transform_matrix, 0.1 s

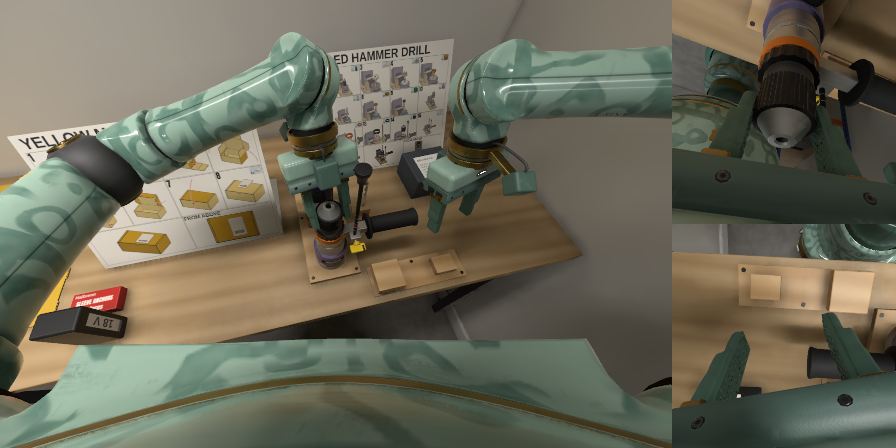R 345 -206 191, -20 -11 -97, -47 88 0, 65. L 345 7 196, -36 -15 -92, 38 -93 0, 47. Base. Camera 115 -1 553, 51 -1 -86, -1 -100 0
right matrix: -0.858 -0.470 -0.205 0.345 -0.458 0.883 -0.108 -0.206 0.232 0.001 -0.973 0.191; gripper: 0.065
left matrix: 0.855 0.377 -0.356 0.345 0.348 -0.926 -0.145 0.007 -0.384 0.001 -0.923 0.196; gripper: 0.047
base: 0.000 0.000 0.000

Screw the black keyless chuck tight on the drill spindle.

right matrix: -0.858 -0.470 -0.205 0.346 -0.457 0.883 -0.108 -0.206 0.232 0.001 -0.973 0.191
left matrix: 0.855 0.382 -0.350 0.346 0.351 -0.924 -0.149 0.007 -0.380 0.005 -0.925 0.196; gripper: 0.043
